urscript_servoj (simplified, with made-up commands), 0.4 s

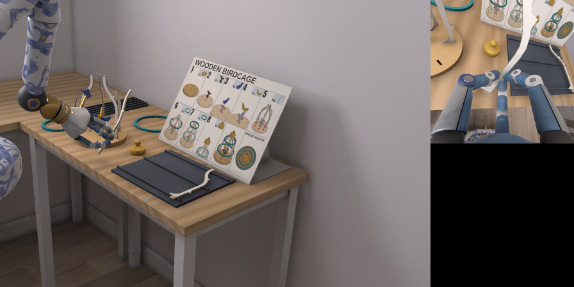R joints -6 44 19 141 35 -64 86, 506 83 880, 80 -13 -59, -22 -97 -10, 6, tips 0 -14 146, 8 5 144, -8 5 146. Torso joints 566. Base. Camera -170 -1206 1478, 60 70 -38, 78 -63 6
servoj([-0.1061, 0.7642, 0.3332, 2.4654, 0.6118, -1.1136, 1.5012])
rq_move(245)
set_thumb([0.000, -0.014, 0.146])
set_index([0.008, 0.005, 0.144])
set_middle([-0.008, 0.005, 0.146])
set_torso([0.566])
set_base([0.000, 0.000, 0.0000])

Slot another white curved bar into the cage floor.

servoj([-0.5655, 1.0993, 0.3275, 2.1078, 1.1918, -1.6609, 1.3066])
rq_move(202)
set_thumb([0.000, 0.017, 0.123])
set_index([-0.016, -0.016, 0.121])
set_middle([0.020, -0.019, 0.118])
set_base([0.000, 0.000, 0.0003])
